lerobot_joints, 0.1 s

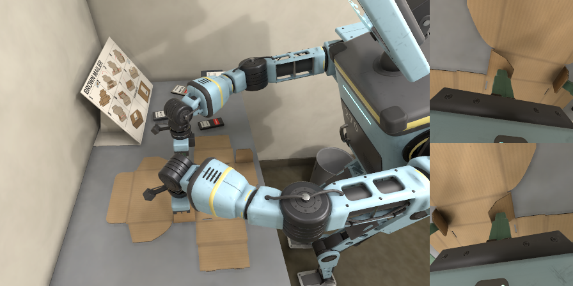R joints 104 7 -80 45 -98 83 36, 652 -77 57, 0 13 -99, 0 -99 -13, 0. L joints 108 12 -91 48 -87 78 36, 653 105 58, 0 -14 -99, 1 -99 14, 0. Torso joints 416. Base. Camera 591 559 801, -6 -69 -72, -100 8 0
{"right_j1.pos": 103.8, "right_j2.pos": 7.2, "right_j3.pos": -80.2, "right_j4.pos": 44.7, "right_j5.pos": -98.1, "right_j6.pos": 82.7, "right_j7.pos": 36.3, "right_grip.pos": 0, "left_j1.pos": 108.2, "left_j2.pos": 11.7, "left_j3.pos": -91.5, "left_j4.pos": 47.9, "left_j5.pos": -87.2, "left_j6.pos": 78.0, "left_j7.pos": 36.1, "left_grip.pos": 0, "t1.pos": 416.0, "forward.pos": 0.0, "left.pos": 0.0, "turn_left.pos": 0.0}

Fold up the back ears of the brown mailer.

{"right_j1.pos": 101.5, "right_j2.pos": 6.2, "right_j3.pos": -78.8, "right_j4.pos": 43.1, "right_j5.pos": -97.2, "right_j6.pos": 79.2, "right_j7.pos": 34.9, "right_grip.pos": 0, "left_j1.pos": 105.5, "left_j2.pos": 10.9, "left_j3.pos": -89.6, "left_j4.pos": 46.2, "left_j5.pos": -85.9, "left_j6.pos": 74.7, "left_j7.pos": 34.2, "left_grip.pos": 0, "t1.pos": 416.0, "forward.pos": -0.1, "left.pos": -0.1, "turn_left.pos": 0.0}
